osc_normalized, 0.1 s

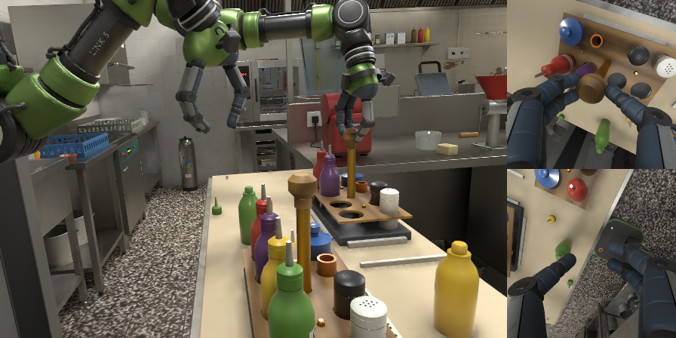R 416 -223 1183, 0 0 -100, -88 -47 0, 38, tips 0 -28 145, 12 27 147, -12 26 146. L 716 -39 1122, -4 29 -96, 18 -94 -29, 29, tips 0 24 145, 12 -22 147, -12 -22 146. Base. Camera 415 -814 1238, 9 97 -23, 99 -11 -5

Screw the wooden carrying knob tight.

[0.000, 0.000, 0.000, 0.000, 0.000, 0.000, 0.40, 0.000, 0.000, 0.000, 0.000, 0.000, 0.000, 0.000, 0.000, 0.000, -0.005, 0.004, 0.000, 0.006, 0.000, -0.352, 0.78, 0.000, 0.000, 0.000, 0.000, 0.000, 0.000, 0.000, 0.000, 0.000, 0.000, 0.000, 0.000]
